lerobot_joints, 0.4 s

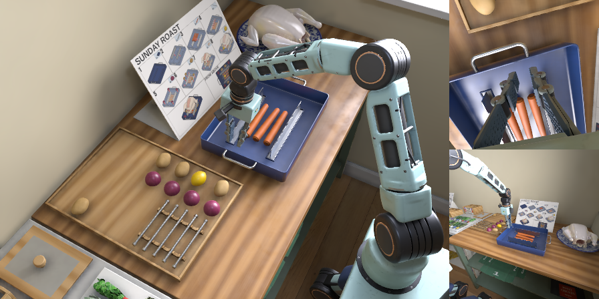R joints 47 37 36 94 -25 52 -93, 543 -192 92, 9 0 -100, 100 0 9, 23. Torso joints 352. Base. Camera 130 609 1148, 31 -55 -78, -87 -49 0
{"j1.pos": 46.7, "j2.pos": 37.4, "j3.pos": 35.5, "j4.pos": 93.7, "j5.pos": -24.7, "j6.pos": 52.0, "j7.pos": -93.1, "grip.pos": 17, "t1.pos": 351.7, "forward.pos": 0.0, "left.pos": 0.0, "turn_left.pos": 0.0}

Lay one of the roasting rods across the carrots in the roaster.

{"j1.pos": 37.7, "j2.pos": 34.1, "j3.pos": 35.8, "j4.pos": 99.1, "j5.pos": -24.1, "j6.pos": 51.1, "j7.pos": -82.4, "grip.pos": 17, "t1.pos": 351.7, "forward.pos": 0.0, "left.pos": -0.1, "turn_left.pos": 0.0}
